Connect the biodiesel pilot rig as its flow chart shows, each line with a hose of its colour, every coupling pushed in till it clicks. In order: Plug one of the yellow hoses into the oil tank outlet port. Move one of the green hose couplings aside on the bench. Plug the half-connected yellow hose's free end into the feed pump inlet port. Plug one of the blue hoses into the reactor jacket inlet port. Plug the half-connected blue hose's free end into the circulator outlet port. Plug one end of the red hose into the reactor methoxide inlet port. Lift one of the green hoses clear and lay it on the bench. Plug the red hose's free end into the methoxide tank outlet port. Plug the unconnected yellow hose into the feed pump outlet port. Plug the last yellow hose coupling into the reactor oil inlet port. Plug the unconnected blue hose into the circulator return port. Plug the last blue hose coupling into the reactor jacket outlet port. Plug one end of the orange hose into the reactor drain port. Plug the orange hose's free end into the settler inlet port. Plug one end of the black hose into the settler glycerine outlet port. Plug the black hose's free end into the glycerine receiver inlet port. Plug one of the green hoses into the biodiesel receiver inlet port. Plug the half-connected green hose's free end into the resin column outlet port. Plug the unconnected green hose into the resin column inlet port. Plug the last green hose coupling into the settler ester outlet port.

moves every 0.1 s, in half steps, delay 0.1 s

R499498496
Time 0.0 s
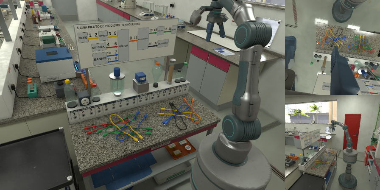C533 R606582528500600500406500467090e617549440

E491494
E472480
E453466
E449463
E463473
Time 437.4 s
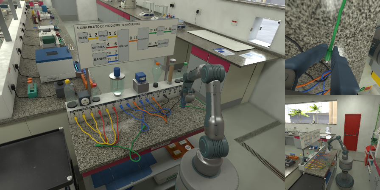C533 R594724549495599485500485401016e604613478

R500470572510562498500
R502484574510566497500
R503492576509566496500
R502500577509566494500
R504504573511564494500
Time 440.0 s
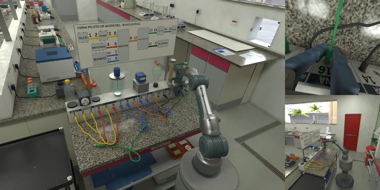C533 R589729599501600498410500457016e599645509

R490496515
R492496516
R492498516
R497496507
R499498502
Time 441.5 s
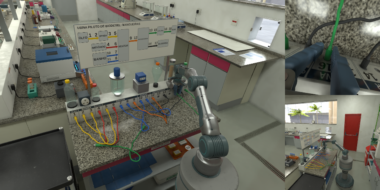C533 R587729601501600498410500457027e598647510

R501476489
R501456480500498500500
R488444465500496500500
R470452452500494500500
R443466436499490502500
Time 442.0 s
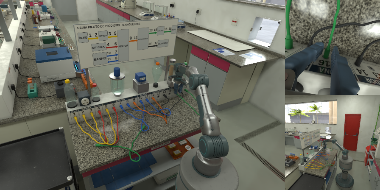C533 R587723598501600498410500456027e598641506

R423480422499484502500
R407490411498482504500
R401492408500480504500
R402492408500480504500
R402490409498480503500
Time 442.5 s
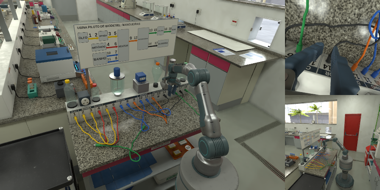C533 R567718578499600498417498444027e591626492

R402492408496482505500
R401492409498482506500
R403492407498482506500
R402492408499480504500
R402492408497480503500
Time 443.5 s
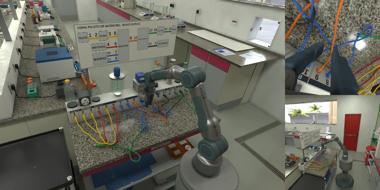C533 R516715532494600495441492420027e574613467

R403492409496480505500
R403492407496482505500
R404492407498482504500
R404492408497480504500
R403492409495480504500
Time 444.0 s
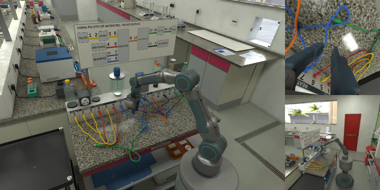C533 R491714508493599492455489411027e564614458

R404494411495482504500
R406492408495482504500
R406492409496482506500
R405492409497480505500
R406492412497482503500
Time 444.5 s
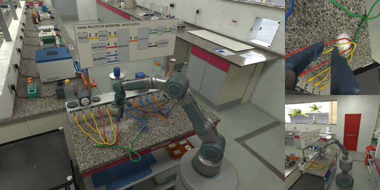C533 R465713485492599488471486405027e551620452

R414494418497484503500
R425494426495486503500
R440494438496488503500
R450494451498490502500
R465496464498492502500
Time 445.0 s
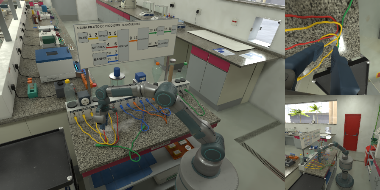C533 R444712465493598484485483402027e537630446

R477496477498494502500
R491496487
hold
hold
hold
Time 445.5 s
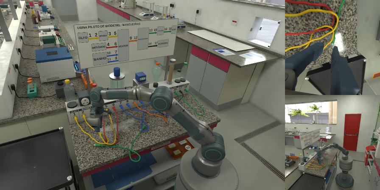C533 R438711459493598483490483402027e533634444

hold
hold
R504496502
hold
hold
hold
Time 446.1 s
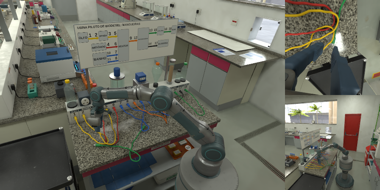C533 R438711460493598483490482402027e533634444

R493512489500498502500
R480532476500496502500
R467552463500494500500
R461562457500492500500
R461566458500492500500
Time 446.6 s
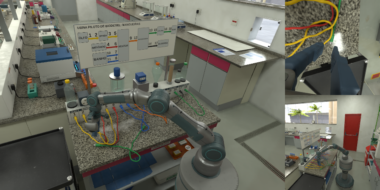C533 R434717456493598483492482402027e529638443

R468562465500494502500
R479558477498496502500
R492554486
R500550496
R504538500
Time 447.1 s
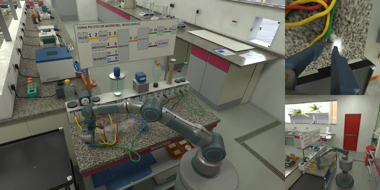C533 R426735448494598482497481402027e521650441

R518522506
R530506508
R540498505
R544498501
R542498499
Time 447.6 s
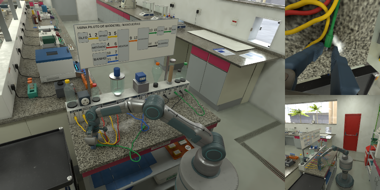C533 R431740449493598482497482402027e523646441

R542498499
R534500500500500498500
R526502502
R516502500
hold
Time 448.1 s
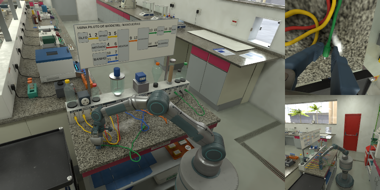C533 R439740450492598482498482402026e529639441

hold
hold
R518500498
R528500498
R526500498
R514502498
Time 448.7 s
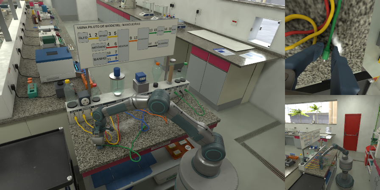C533 R442740450494598482498482402026e530637441

hold
hold
R504502498500500500474
hold
hold
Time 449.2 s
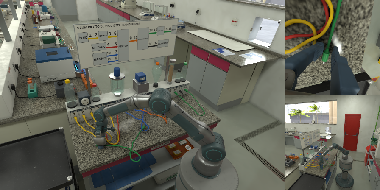C533 R443740450493598483498483402019e531636441

R502500496498502500500
hold
hold
R502500494500500500510
R502500492
hold
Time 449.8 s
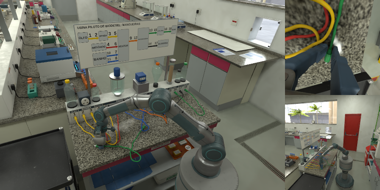C533 R443740450494598482497482402016e531636441

R500498496
R492498498492500500500
R484496498486500502500
R484498500488500502500
hold
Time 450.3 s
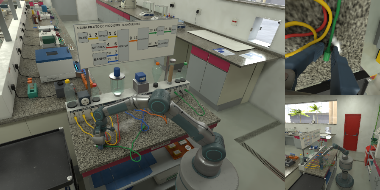C533 R442740449494597478497477403025e530638442

R496502498
hold
hold
R498502498498498502475
hold
hold
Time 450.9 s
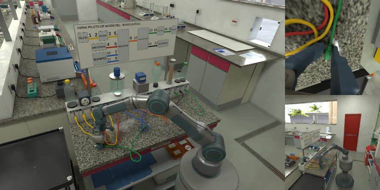C533 R441740449494597476497476403025e529639443

hold
hold
R502498498
hold
hold
R502478494504502504500
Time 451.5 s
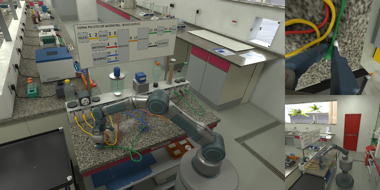C533 R441740449494597475498475403015e529639443

R504454490508502508500
R508432488510504510500
R512428492510504510500
R514428498510504510500
R520428499508504510500
